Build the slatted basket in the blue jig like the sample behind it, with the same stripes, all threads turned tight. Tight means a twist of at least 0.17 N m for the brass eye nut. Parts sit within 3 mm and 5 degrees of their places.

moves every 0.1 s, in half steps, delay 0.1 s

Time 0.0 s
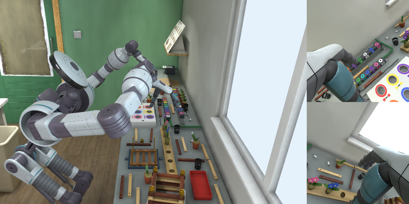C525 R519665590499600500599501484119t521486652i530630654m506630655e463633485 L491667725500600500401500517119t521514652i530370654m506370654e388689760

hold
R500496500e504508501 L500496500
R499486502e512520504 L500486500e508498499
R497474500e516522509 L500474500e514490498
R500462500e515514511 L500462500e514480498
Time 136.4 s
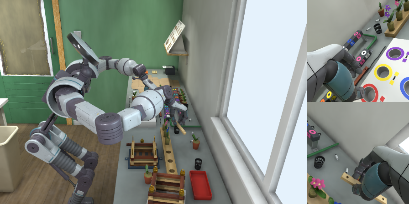C525 R541697601500600500593500537010t521543653i533574654m509574654e455649497 L503714720500600500408500540036t522470653i534414655m509413654e400669814

R404490415500440503500e382514428
R401506412500438503500e381520435
R401514412500438503500
R402516414500438503500
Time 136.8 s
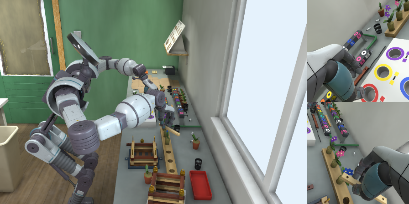C525 R520695583500600499568500574010t521543653i533574654m509574654e430652482 L503714720500600500408500540036t522470653i534414655m509413654e400669814

R402516414500438503500
R402518414500438503500
R402518414499438504500
R404518418499440504500
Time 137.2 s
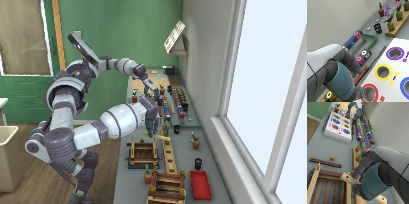C525 R500698565501600500529500596010t521543653i533574654m509574654e408656474 L503714720500600500408500540036t522470653i534414655m509413654e400669814

R421514432499450504500
R444510451499464504500
R470506473499480504500
hold
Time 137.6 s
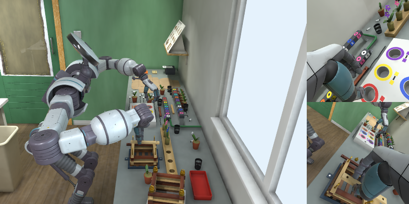C525 R485700552501600501497499600010t521543653i533574654m509574654e394658471 L502713720500600500408500540036t522470653i534414655m509413654e400669814

hold
hold
R500524500500500500500
R498544499501500496500
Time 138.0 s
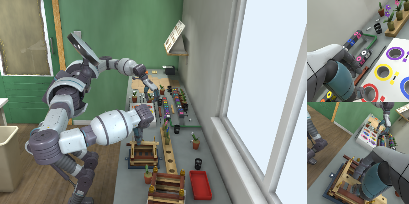C525 R485700551500600500495500600010t521543653i533574654m509574654e394658471 L503714720500600500408500540036t522470653i534414655m509413654e400669814

R498544499
R498530499
R500514500
R500504500
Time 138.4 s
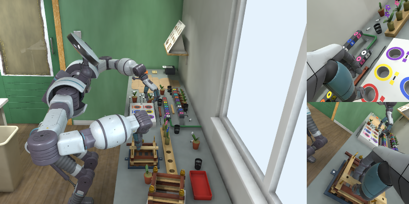C525 R484709551501600501495499600010t521543653i533574654m509574654e392658471 L503714720500600500408500540036t522470653i534414655m509413654e400669814

R500500500
hold
R500506500t502521493m499489495
R500534500501500498500
R500560500
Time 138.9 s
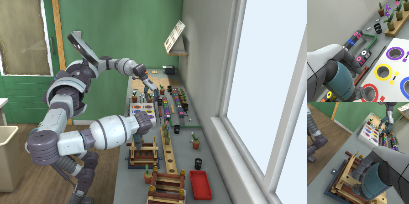C525 R484710551502600501495499600010t521543653i533574654m509574654e392659471 L503714720500600500408500540036t522470653i534414655m509413654e400669814

R498552499
R498528499
R500510500
hold
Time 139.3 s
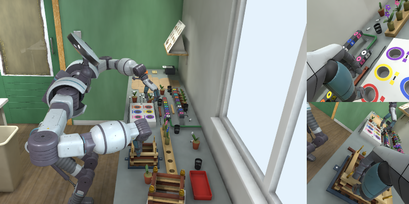C525 R484719551502600501495499600010t521543653i533573654m509574654e391659471 L503714720500600500408500540036t522470653i534414655m509413654e400669814

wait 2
Lt500502501i500496500
Lt499519502i500476499m500487500
Lt498543498i499455493m499462496
Lt499557487i497440480m498443487
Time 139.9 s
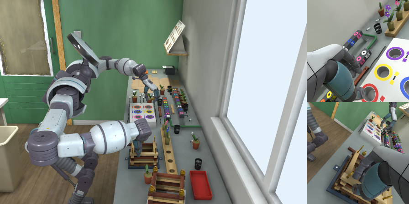C525 R484719551502600501495499600010t521543653i533573654m509573654e391659471 L503714720500600500408500540047t521475654i534406655m509410655e400669814

Lt500553477i496451477m497444479
Lt500531481m497465482
Lt501515487
Lt503509492m499494495
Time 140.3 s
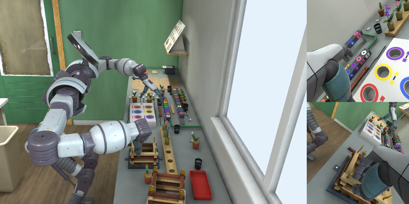C525 R484719551502600501495499600010t521543653i533573654m509573654e391659471 L503714720500600500408500540119t519535639i530343633m507346636e400669814

Lt502503496
hold
Rt501517494i499492497m499491496 Lt500496503i500501502m500501502
R500500500t500507498i500497499m500497498 L508498503500506500500i500504505m500505505
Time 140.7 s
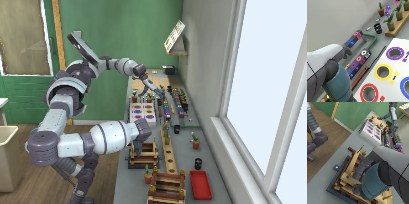C525 R484719551502600501495499600010t521543653i533573654m509573654e391659471 L503714720500600500408500540119t521544631i530341631m506340631e400669814

Rt500499500i500501500m500501500 L520496507500514500500t500497502i500503502m500502501
L533494512500524500500t500500499i500502502m500501501
Rt500499500i500501500 L541494515500532500500t500499500i500502501m500502501
Ri500501500m500501500 L545492516498536499500m500502502
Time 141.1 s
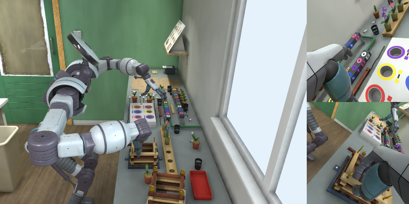C525 R484719551502600501495499600014t521541653i534575654m509575654e391659471 L507713722500600500414500552119t521541633i530344634m506342634e402670813

R500498500t500498500i500503500m500503500 L547492517498536499500
R500476500t500493500i500506500m500507500 L545494516500536500500
R501452496502502501500t500492500i500507500m500507500 L546496519500534500500
R508436471502516501500 L546498519500534500500
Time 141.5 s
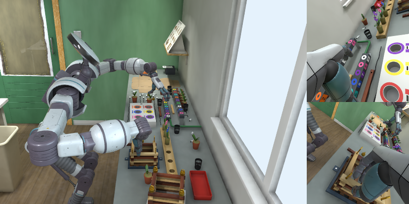C525 R484715551502600501495499600023t521536653i534580654m509580654e391659471 L517711726500600500432500573119t521539634i530345635m506345636e409674811

R518432441502534501500t501498500 L545500516501536498500
R526442417502548501500e451502499 L545500516503536500500e554514477
R528456404499554502500e448508499 L545498516502534501500
R531464396499558502500 L547498517500534500500
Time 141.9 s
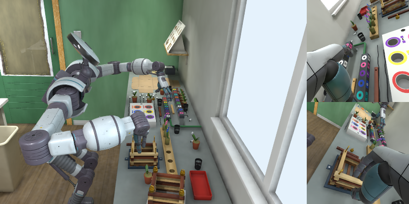C525 R488703538501600502521498598030t521533653i534583654m509583654e384658471 L527711730500600500453500588119t521539634i529345635m506345636e420678807

R530466398499558502500 L547500517501536498500
R530466401500558500500 L546498519503536500500
R530466401500558500500 L544500517502536501500
R530468398499558502500 L547500517502534501500
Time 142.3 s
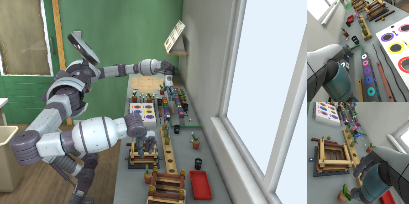C525 R495695517500600501561499580030t521533653i534583654m509583654e375659471 L537711734500600500479500598119t521539634i529345635m506345636e433681800

R530470401497558500500e486504499 L545500516503534500500
R526478417497548500500 L538502513503528500500
R518488439498536499500 L527500510503520500500
R510498465498520499500 L515500506502512501500
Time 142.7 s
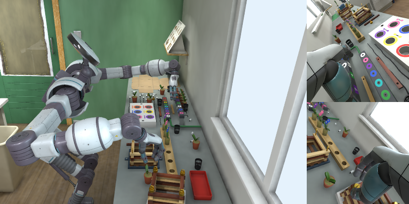C525 R502689497499600501586500551030t521533653i534583654m509583654e372659471 L545710737500600500501500600119t521539634i529345635m506345636e446682792

hold
hold
hold
L500538500501498498500e491508506
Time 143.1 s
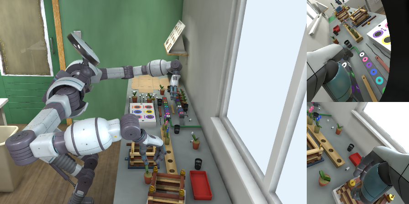C525 R502689495500600501589500546030t521533653i534583654m509583654e371659471 L546710737500600500505500600119t521539634i529345635m506345636e449682790

R500500500 L500574500e486522505
L500592500e486530502
L500586500
L500564500
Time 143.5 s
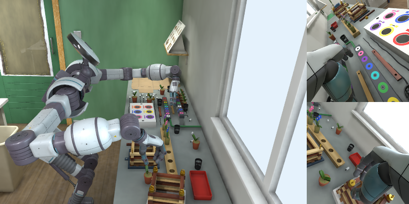C525 R502689495500600501589500546030t521533653i534583654m509583654e371659471 L547725737500600501505499600119t521539634i529345635m506345636e447686790

L500534500
L500512500
hold
hold
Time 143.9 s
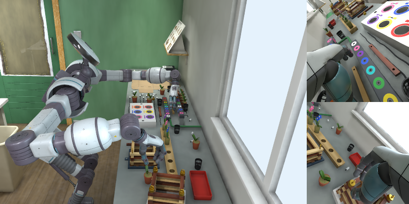C525 R502689495500600501589500547030t521533653i534583654m509583654e371659471 L547732737500600501504499600119t521539634i529345635m506345636e446689790

hold
L500502500
L500506500
L500512500
L500512500
L500512500
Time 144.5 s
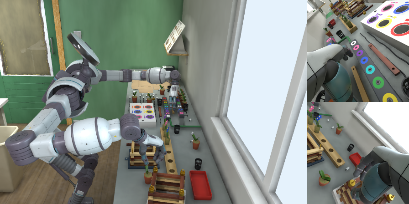C525 R502689495500600501589500547030t521533653i534583654m509583654e371659471 L547733737501600501505499600119t521539634i529345635m506345636e446690790

L500512500
L498512499
L498512499
L500512500
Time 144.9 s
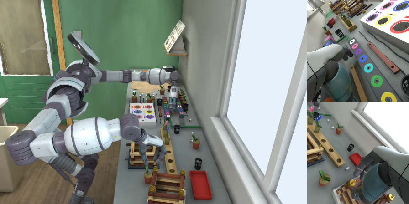C525 R502689495500600501589500547030t521533653i534583654m509583654e371659471 L547736737500600501505499600119t521539634i529345635m506345636e446691789

L502512501
L500512500
L501512498
L501512498
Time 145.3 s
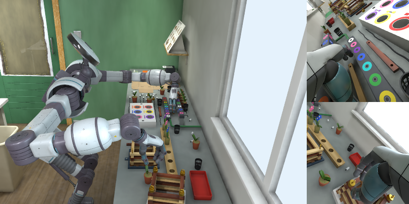C525 R502689495500600501589500547030t521533653i534583654m509583654e371659471 L547739737500600501504499600119t521539634i529345635m506345636e445692789

L500512500
L500512500
L500508500
hold
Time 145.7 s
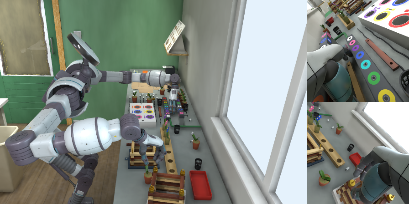C525 R502689495500600501589500547030t521533653i534583654m509583654e371659471 L547741737501600501504499600119t521539634i529345635m506345636e445693789

Li501500500
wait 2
L499502502t500498503i501503503m500503503
L499504502t500494507i501506506m500506506
L498504499502502501500t500491508i501510509m500509509
L498502499t500489508i501511509m500511509
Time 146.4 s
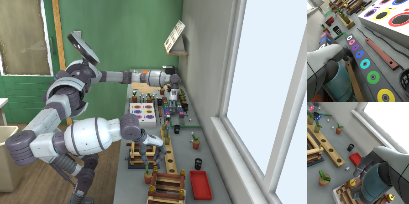C525 R502689495500600501589500547030t521533653i534583654m509583654e371659471 L547742737500600500504500600119t521537637i529347637m506347639e445693789

Li501512508m500512508
Lt500502500i501512507m500501499
Lt500508494i501506504
Li501505504
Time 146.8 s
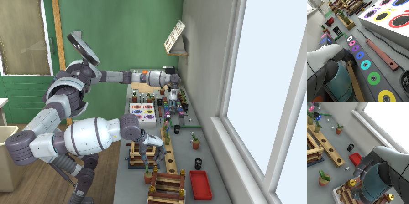C525 R502689495500600501589500547030t521533653i534583654m509583654e371659471 L547741737500600500505500600119t522531643i529360647m505352645e446693789

Li501507504
Lt500496503i501505502m500503502
Lt499490506i501508502m500505502
Lt500488507i501511503m500506503
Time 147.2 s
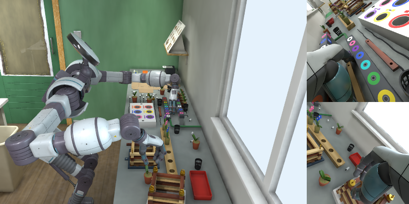C525 R502689495500600501589500547030t521533653i534583654m509583654e371659471 L546741737500600499505501600119t522537638i529361649m506353643e446693789

Lt500491504
L500506503t500492504i501512505m500507503
L502506504t499492503m501509503
Lt499492503i501513505m501511504
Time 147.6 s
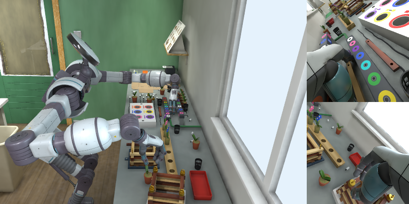C525 R502689495500600501589500547030t521533653i534583654m509583654e371659471 L547741737500600499505501600119t522529643i529363650m505353645e446693788

Lm501513505
Lt498493502i500512504
Lm501513504
Lt497494502m501512504
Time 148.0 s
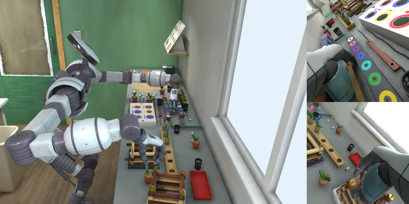C525 R502689495500600501589500547030t521533653i534583654m509583654e371659471 L547741737500600499505501600119t523526644i530365651m505351646e446693788

hold
Le499490504
Le497474510
Le501462513
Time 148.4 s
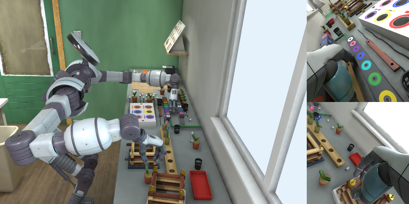C525 R502689495500600501589500547030t521533653i534583654m509583654e371659471 L547741737500600499505501600119t522525645i530366651m506351646e446693789

Le501456513
Lt499496501m501514504e502456511
Le503454510
Le501456508
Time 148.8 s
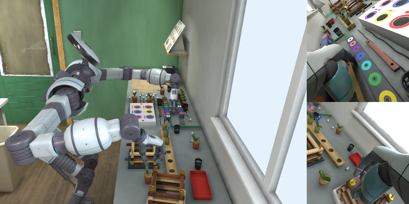C525 R502689495500600501589500547030t521533653i534583654m509583654e371659471 L547741737500600499505501600119t522525645i529366651m506351646e446684791

Le502456507
Le504456505
L500510503506500499500e505456504
Le506458502
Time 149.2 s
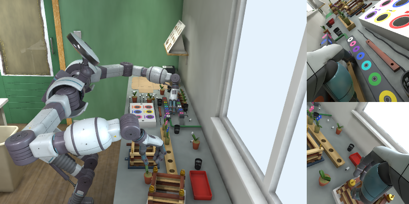C525 R502689495500600501589500547030t521533653i534583654m509583654e371659471 L547741737500600499505501600119t523525645i530366651m506351646e447675792

Le507458500
L501510506e502464501
Lt497497501e503478500
hold
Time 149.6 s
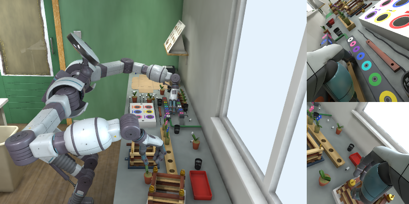C525 R502689495500600501589500547030t521533653i534583654m509583654e371659471 L547740737500600499505501600119t523525645i530367652m506351646e448667792

hold
L501484506t502498501i500506502m501509503
L501456506t500499500i500501500m500502500
L500416503t499500500i500496499m500499500e492464507
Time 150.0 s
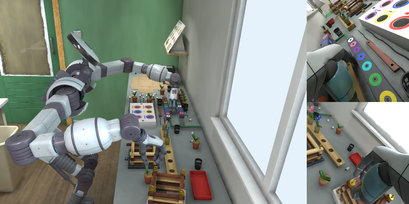C525 R502689495500600501589500547030t521533653i534583654m509583654e371659471 L547738737500600500505500600119t524526645i529372653m506351646e448666793

L498390496t498500500e496454505
L490386480501504498500t499500500e498452503
L478406462500510500500
L462442433502516501500m500503501
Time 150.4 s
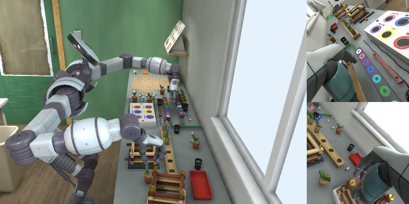C525 R502689495500600501589500547030t521533653i534583654m509583654e371659471 L545716735501600501507499600119t523526645i529366652m506349645e447658794

L448476408502520501500
L441496395499524502500e511494491
L439498394499524502500m500503501e517496487
L439500394499524502500m500504501e523496482
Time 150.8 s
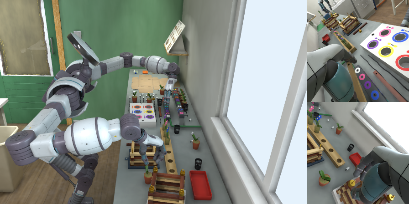C525 R502689495500600501589500547030t521533653i534583654m509583654e371659471 L535711715501600502522498597119t523526645i529366652m506349645e448655793

L441502395499524502500e529500477
L442500393499524502500t499499500e532498474
L440502392498524503500m500504501e539498467
L441500395496524502500e538496466
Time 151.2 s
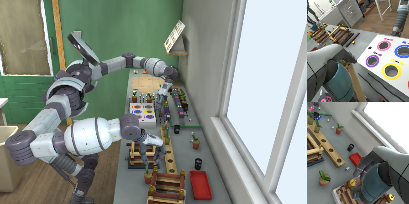C525 R502689495500600501589500547030t521533653i534583654m509583654e371659471 L522711692501600502539498592119t523526645i529366652m506350645e454654788

L441500395497524500500e541500461
L442496393498524499500e547498453
L438504395499524502500m501505501e551504448
L441500395499524502500e552496439
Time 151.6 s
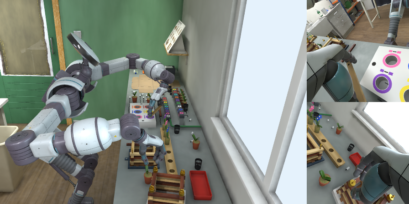C525 R502689495500600500589500547030t521533653i534583654m509583654e371659471 L510711669501600501555498584119t523526644i529366652m506350645e463653780

L441506395499522502500e552500436
L446524401499522502500m500505502e550508435
L448556412499520502500e547530435
L458574425497516500500e539540440
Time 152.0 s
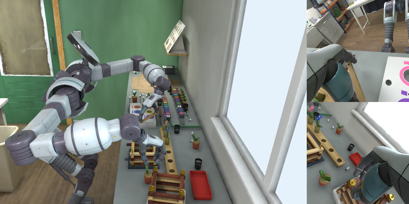C525 R502689495500600501589500547030t521533653i534583654m509583654e371659471 L498715647501600502568498573119t523526644i529366652m506350645e475653766

L468592442499512502500m500506502e530548452
L482596467497508500500e517548470
L493594490
L500564500
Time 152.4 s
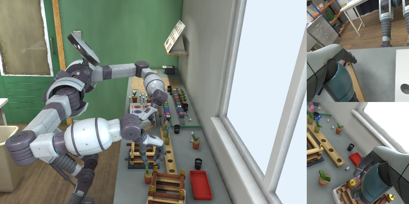C525 R502689495500600501589500547030t521533653i534583654m509583654e371659471 L492734637500600501574499567119t523526644i529366652m506350645e482662755

L500536503m500506503
L500514500
L499510502i500501500m501507503
L499510502
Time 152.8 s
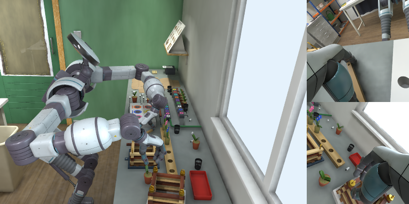C525 R502689495500600501588500547030t521533653i534583654m509583654e371659471 L492741637500600500574500567119t523526644i529366652m505350646e481668755

L500510500
Lt498499500i500502500
Li500502500m500507502
Lt499501499i500500499m500505500
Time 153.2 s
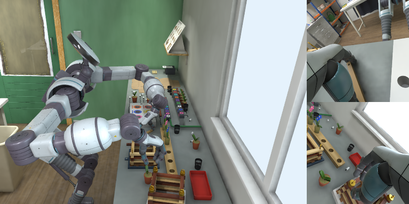C525 R502689495500600501589500547030t521533653i534583654m509583654e371659471 L492741637499600499574502567119t523526644i529366651m506350646e481669755

Lt504506497i500496497m500501497
L500506500t501511494i501489491m500500494
L500504500t493511488i501482485m500496491
Lt495509489i501480482m500492491
